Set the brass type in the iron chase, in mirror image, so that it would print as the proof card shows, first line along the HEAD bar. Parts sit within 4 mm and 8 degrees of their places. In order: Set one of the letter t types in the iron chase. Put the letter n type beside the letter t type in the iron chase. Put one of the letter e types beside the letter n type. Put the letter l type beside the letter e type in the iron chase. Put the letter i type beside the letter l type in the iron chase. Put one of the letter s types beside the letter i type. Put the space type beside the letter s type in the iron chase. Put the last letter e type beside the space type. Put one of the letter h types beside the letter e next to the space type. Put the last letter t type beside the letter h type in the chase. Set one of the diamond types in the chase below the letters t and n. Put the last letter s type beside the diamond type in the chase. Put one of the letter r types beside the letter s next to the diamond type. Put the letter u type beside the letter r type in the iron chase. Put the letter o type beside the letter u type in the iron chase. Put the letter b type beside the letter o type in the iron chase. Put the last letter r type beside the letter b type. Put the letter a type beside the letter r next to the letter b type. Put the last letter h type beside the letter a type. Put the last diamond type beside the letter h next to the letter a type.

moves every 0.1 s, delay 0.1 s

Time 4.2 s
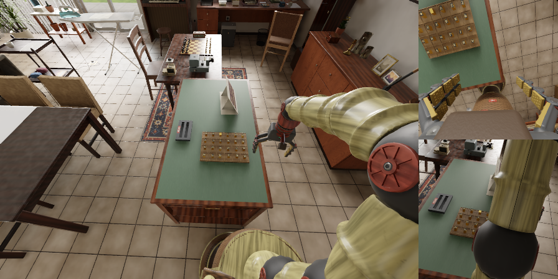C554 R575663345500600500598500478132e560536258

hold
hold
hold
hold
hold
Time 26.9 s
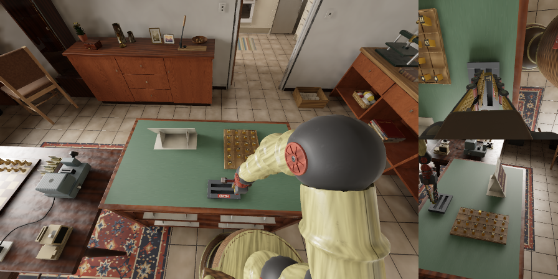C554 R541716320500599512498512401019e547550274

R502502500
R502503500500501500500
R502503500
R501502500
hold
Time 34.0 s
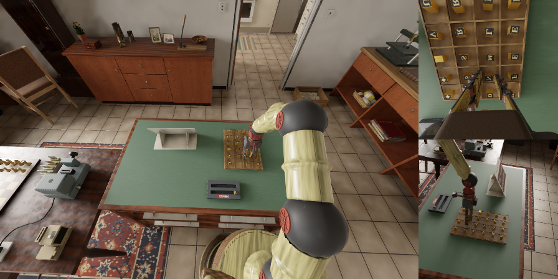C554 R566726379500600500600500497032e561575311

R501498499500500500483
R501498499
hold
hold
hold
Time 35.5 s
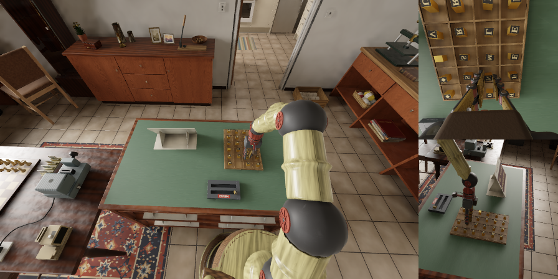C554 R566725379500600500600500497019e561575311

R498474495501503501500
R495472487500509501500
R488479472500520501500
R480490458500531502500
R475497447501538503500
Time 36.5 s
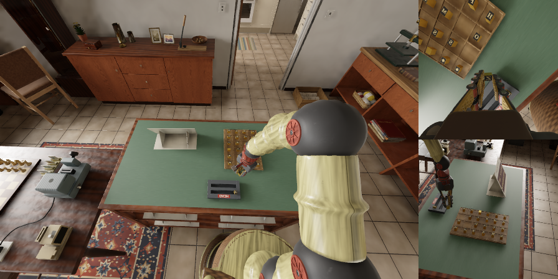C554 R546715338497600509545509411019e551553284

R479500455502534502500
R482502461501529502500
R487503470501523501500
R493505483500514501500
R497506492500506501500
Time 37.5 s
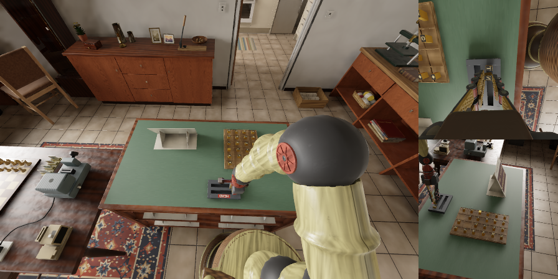C554 R538719320501599512498512401019e545553276

hold
R500499499
R500501499
R500504499
R500505499
R501504499
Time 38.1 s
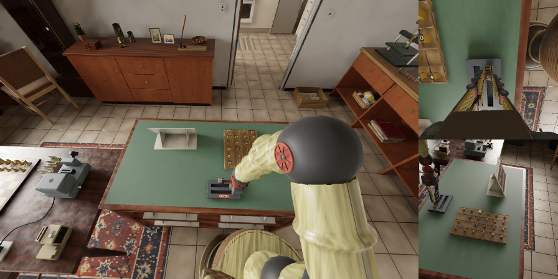C554 R538721321501599512498512401019e545554277

R501503498
R501504498
R501503499
R501502499
R501501498499500500500
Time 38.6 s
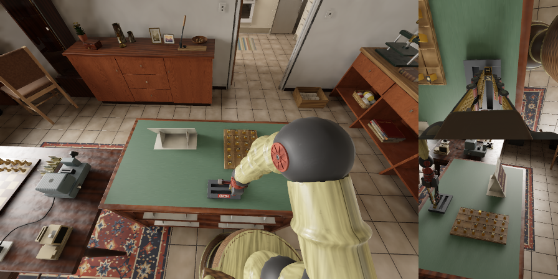C554 R538723320501599512498512401019e545556278

R502501497497500500500
R502502500494500500500e500502521
R502503501492500500500
R502502501492500501500
R501500500
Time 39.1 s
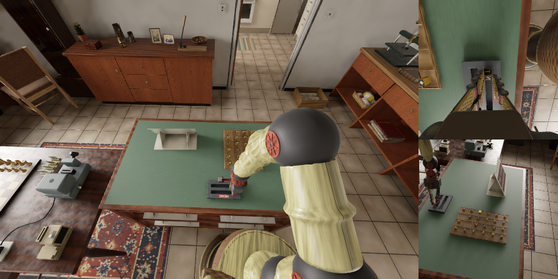C554 R538726321500600501498501400019e545558286

hold
hold
R501498499500500500510
R501499499499500500507
hold
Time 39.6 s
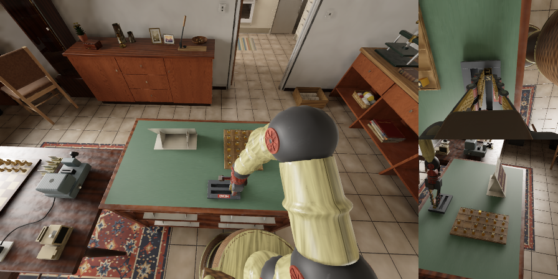C554 R538726321500600500498500400019e545558287

hold
hold
hold
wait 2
R501490500500500500505
R502483502500498500500
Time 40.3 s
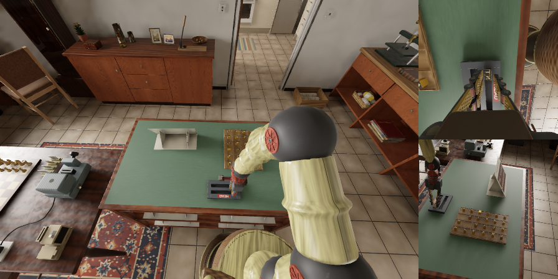C554 R538726321500600499498499400027e545557286

R508479511501492500500
R516482523500485500500
R526489539500477500500
R533496550500470500500
R536500554500467500500
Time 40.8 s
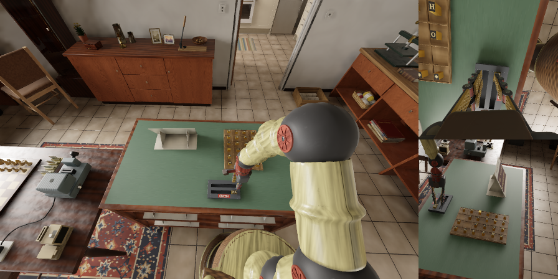C554 R547718335500600500525500403032e552556290

R537500555500466500500
R537500554500465499500
R536499555501465499500
R536500555501465499500
R536500555501465500500
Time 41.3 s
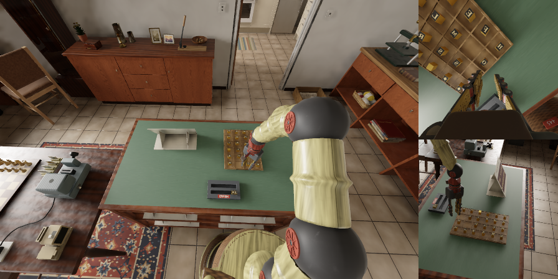C554 R565719364499600499578500438032e562567304

R536500554501466500500
R534501551502468499500
R526503538502476499500
R516504524501485500500
R507503511501492500500
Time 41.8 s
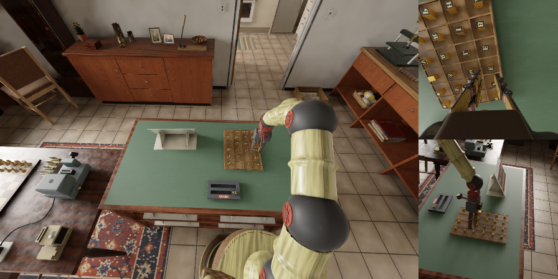C554 R581720389499600499599500487032e569579315

R502501502
hold
hold
hold
hold
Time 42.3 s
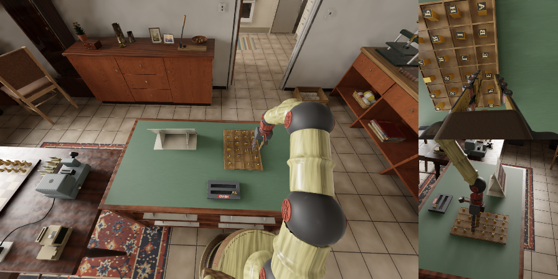C554 R582721392500600500600500492032e570580316

R501505499
R501510498501501500500
R501511498
R500507499
R500503499
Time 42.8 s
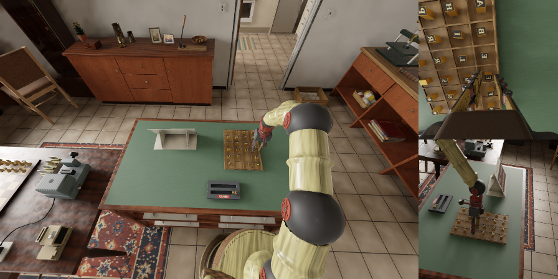C554 R582725391500600500600500491032e570583317

hold
hold
R501498498500500500483
hold
hold
hold
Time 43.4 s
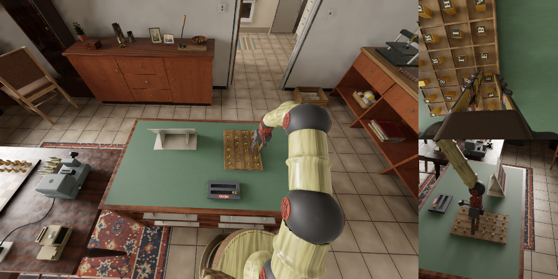C554 R582726391500600500600500491029e570583317

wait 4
R501498499500500500494
hold
hold
R500498499
hold
hold
hold
R501490499
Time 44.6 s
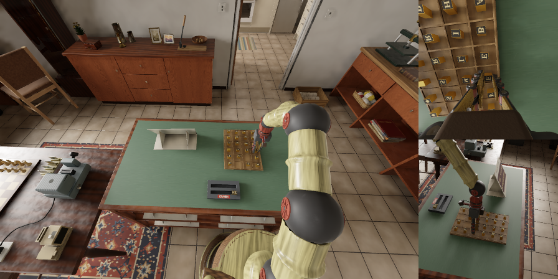C554 R582726391500600500600500491019e570583317

R500481498500501500500
R497473493500504500500
R491473485500508501500
R480480470501517501500
R470490456500525502500
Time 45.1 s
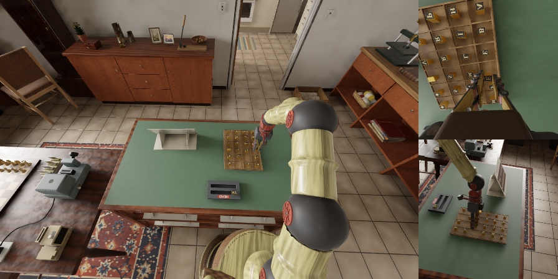C554 R579716387499600501598501481019e567572309

R464497447500530503500
R463498445501533503500
R463500443501534503500
R463499443501533503500
R462500443501533503500
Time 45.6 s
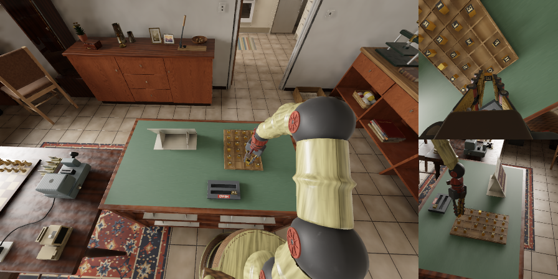C554 R560716359497600505571506430019e558559294

R462499444501533502500
R464499446502533502500
R466499448502531502500
R469501453501528502500
R473502459501525501500
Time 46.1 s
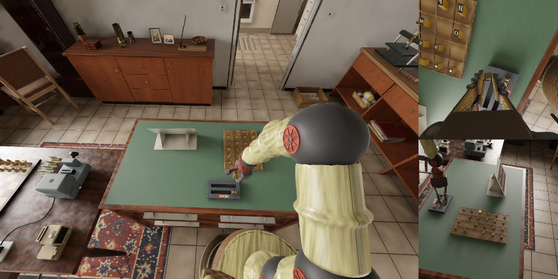C554 R541716330499599511519511402019e547552280

R482505472501517501500
R491507486500508501500
R497507495500503501500
R500504499500501500500
hold
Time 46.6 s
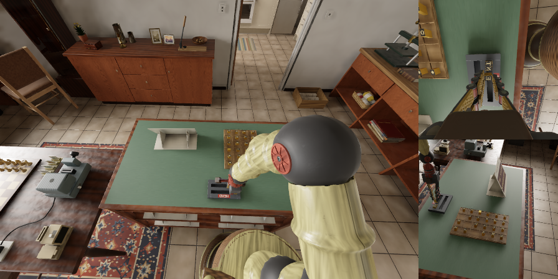C554 R534720321501599512498512401019e543554276

hold
hold
hold
hold
R500500499
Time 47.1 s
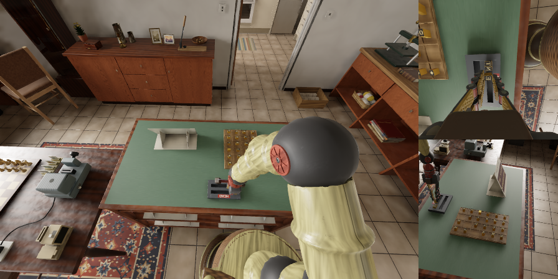C554 R534720321501599512498512401019e543554276

R500503499
R500504499
R500504499
R501504499
R501504499
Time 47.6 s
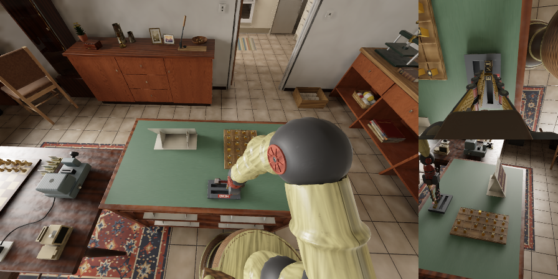C554 R534722321501599512498512401019e543556278

R501503499
R501503498
R501502498
R501501498499500500500
R502500499496500500500
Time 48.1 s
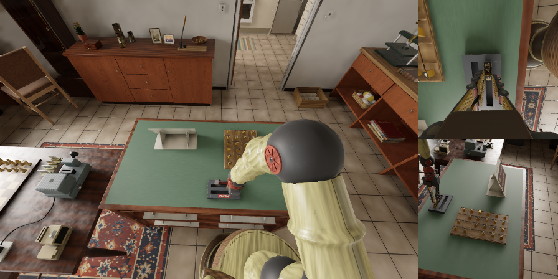C554 R534725320501599512498512401019e542558279

R503501501492500500500
R502503502490500501500e500505525
R501502501494500501500
hold
hold
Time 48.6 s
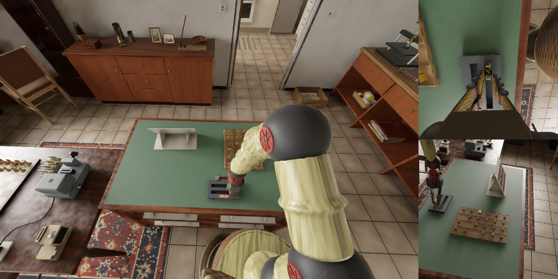C554 R535725321500600500498500400019e542557287

R501498499500500500500
R501499499
R501499499499500500510
R501499499500500500507
hold
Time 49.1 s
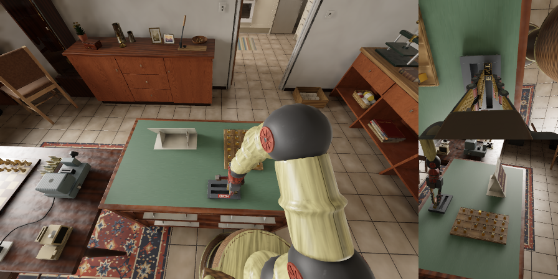C554 R535725321500600499498499400019e542558288

hold
hold
R500498499
hold
hold
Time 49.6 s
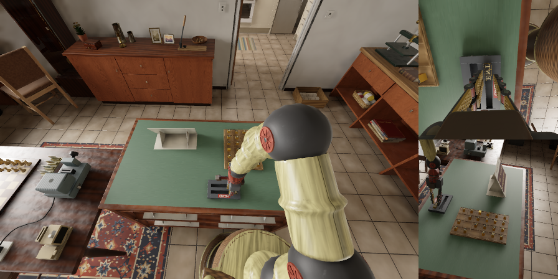C554 R535725321500600500498500400027e542558288

R501491499500500500505
R502483501500499500500
R505480511500495500500
R510482522500489500500
R516488539500481500500
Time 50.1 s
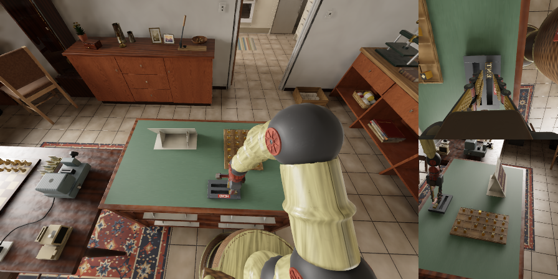C554 R536719325500600500503500400029e545554285

R522495551500474500500
R524500556500471500500
R524500557500471500500
R524499556501471499500
R525499556501471499500
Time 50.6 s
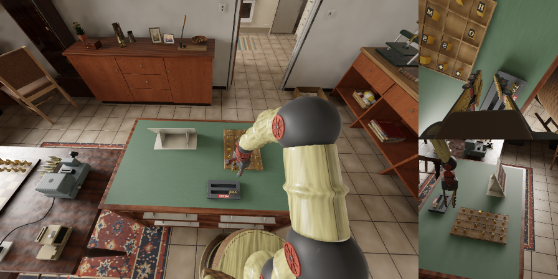C554 R547718353500600499550499413032e552561298

R524500557501471500500
R524500557501471500500
R525500557501470500500
R524499557501470500500
R524500556502472500500
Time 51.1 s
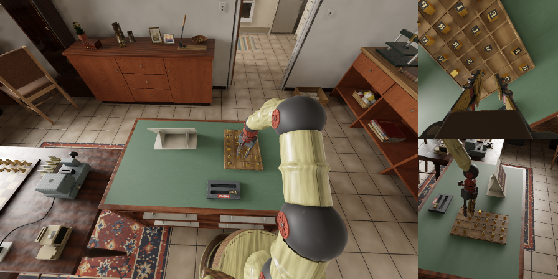C554 R560718384500600499588500453032e558575313

R522500552502474500500
R517502538501480499500
R511503524501487499500
R505503510502493500500
R501501502
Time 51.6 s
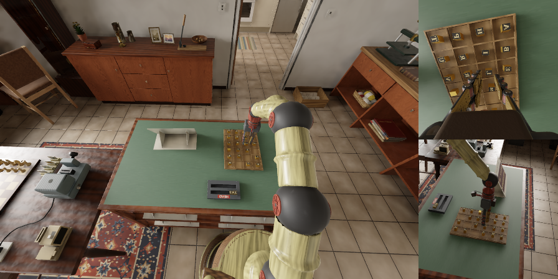C554 R568720405500600499599500488032e562586322

R500499498
hold
hold
hold
R501504499
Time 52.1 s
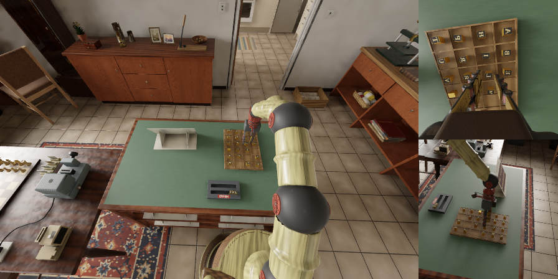C554 R568721406500600500599500489032e562586322

R501509499
R501511498
R500507499
R500503498
hold
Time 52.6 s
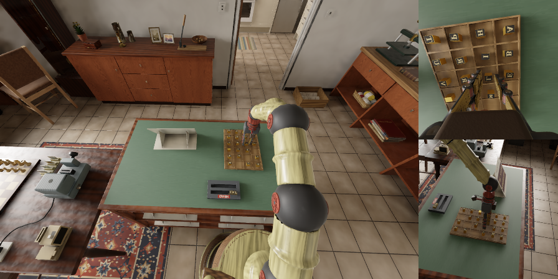C554 R568726405500600500599500489032e562589323

hold
R501498499500500500483
hold
hold
hold
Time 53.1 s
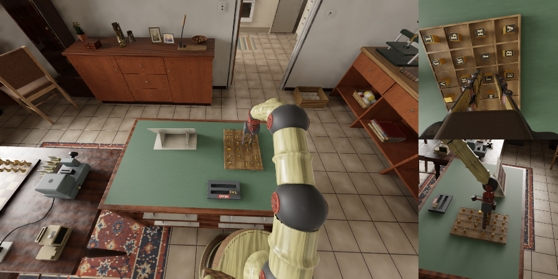C554 R568726405500600500599500489032e562590324

hold
hold
hold
hold
hold
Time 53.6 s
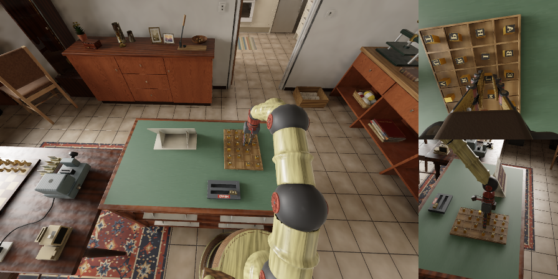C554 R568725406500600500599500489020e562590324

R501498499500500500494
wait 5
R500490498
R500482498
R498474494500502500500
R495473486500506500500
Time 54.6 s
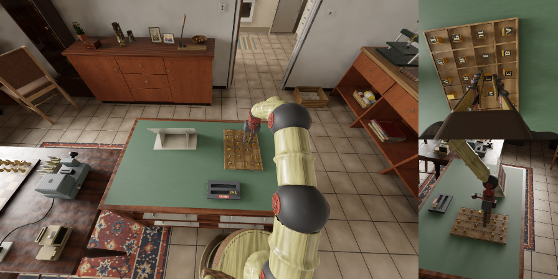C554 R568720404500600500599500488019e562585321

R488479471501514501500
R480489455500521502500
R476496446500526502500
R475498443500528503500
R474499441501529503500
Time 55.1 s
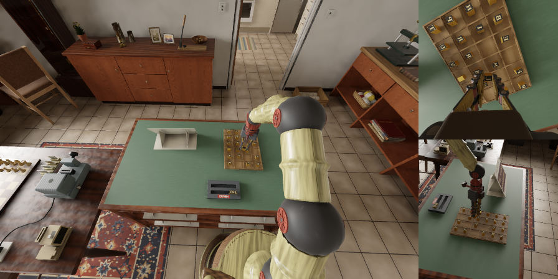C554 R558715382498600503587503451019e557569308

R474499441501529502500
R474499441501529502500
R474499441501529503500
R475499441501529502500
R475499441501529502500
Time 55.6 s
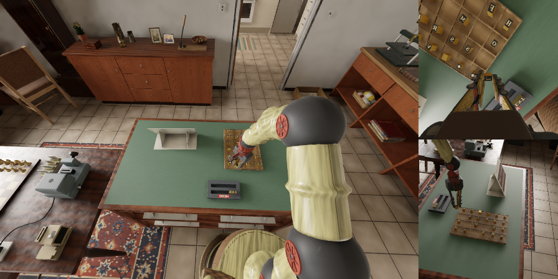C554 R544715351497600508548508413019e550557291

R475499442501528502500
R476500444501527501500
R479501450501525501500
R482502459501521501500
R489505474500513501500
